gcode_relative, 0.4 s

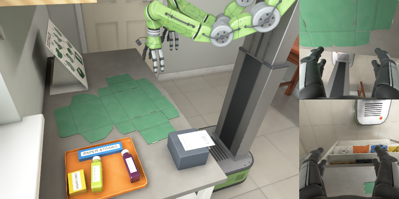R 317 -339 983, 1 0 -100, 1 100 0, 126, tips 18 -72 147, 18 72 147, -18 72 147, -18 -72 147. L 531 -58 1009, -1 -1 -100, 10 -100 1, 126, tips 18 72 147, 18 -72 147, -18 -72 147, -18 72 147. Base. Camera 875 870 1506, -27 -76 -59, -95 32 3

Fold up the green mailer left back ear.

T1 G91 G1 X91.4 Y42.9 Z17.3 A0.3 B-5.6 C-2.4 S107.6
T1 M100 (thumb) 0.0 9.0 1.2
T1 M100 (index) 0.0 -9.0 1.4
T1 M100 (middle) 0.0 -9.0 1.4
T1 M100 (ring) 0.0 9.0 1.4
T2 G91 G1 X40.7 Y54.4 Z12.4 A-0.6 B5.9 C38.5 S103.1
T2 M100 (thumb) 0.0 -9.3 0.3
T2 M100 (index) 0.0 7.5 0.3
T2 M100 (middle) 0.0 7.5 0.3
T2 M100 (ring) 0.0 -7.5 0.3
